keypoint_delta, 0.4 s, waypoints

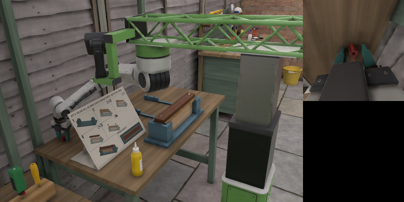R -537 780 1338, -8 99 15, -96 -11 25, 44. Base. Camera 800, -2 39 92, 100 4 0

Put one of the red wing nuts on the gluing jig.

R500500499460495512542504491 B500500500
